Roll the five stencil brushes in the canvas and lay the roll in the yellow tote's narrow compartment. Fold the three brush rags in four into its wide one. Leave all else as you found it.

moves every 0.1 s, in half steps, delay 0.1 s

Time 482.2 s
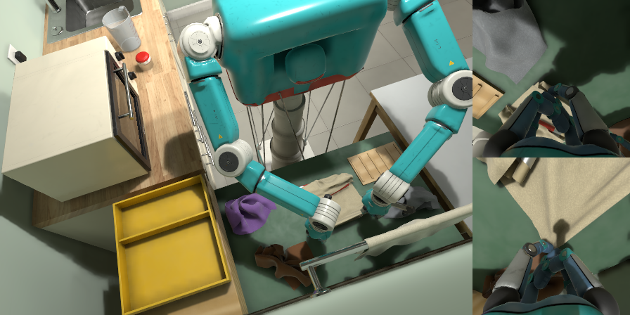C561 R533744305500600501538501407000t500496620i483500578m500509622r511500601e474673343 L578743322500600500535500406000t500502619i482500577m500490623r511500598e621659373

Rt500506496
hold
hold
R500502498 L500500498
R501506494 L501504494t500496497
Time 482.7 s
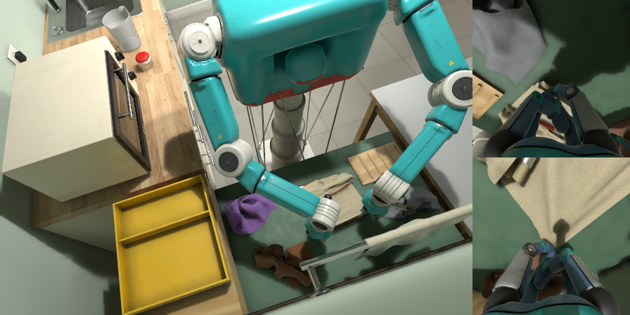C561 R533744304500600501537501407000t500496620i483500578m500509622r511500601e475673343 L578744322500600500535500406000t500502619i482500577m500490623r511500598e620659373

R501506494 L502506492
R501506496t500507495 L501508494
R500508498 L500508498t500495497
R500508500 L500508500
R499510504 L499510504
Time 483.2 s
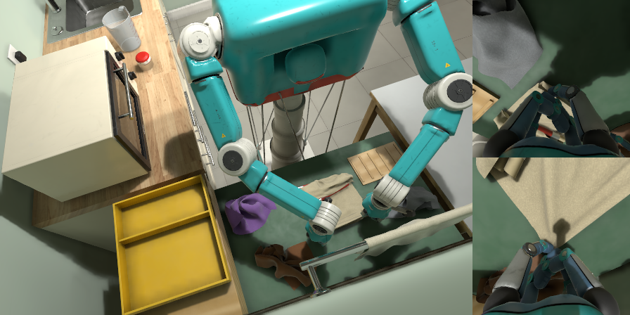C561 R534747303500600501537501407000t500496620i483500578m500509622r511500601e478673344 L578747320500600500535500406000t500502619i482500577m500490623r511500598e618660372

R498510510 L498510510
R497508514t500508495 L497508514t500497498
R495506513 L496506515
R494504515t500507495 L497504514
R496502515 L497502514e502498499
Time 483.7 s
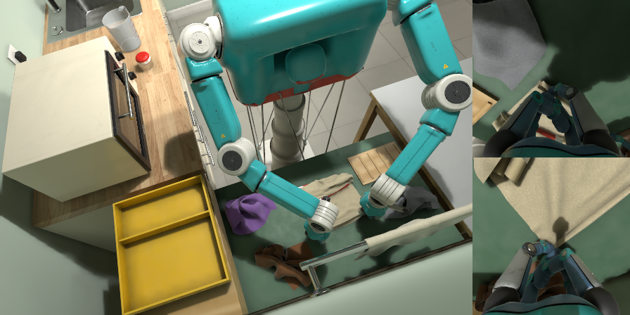C561 R533750306500600500538500407000t500496620i483500578m500509622r511500601e476675345 L578749323500600500535500406000t500502619i482500577m500490623r511500598e618662374

R497502514t500507496 L497502514
R497500512 L497500512
R497498512t500507495 L497500514
R497498512t500506496 L497498512
L498496508
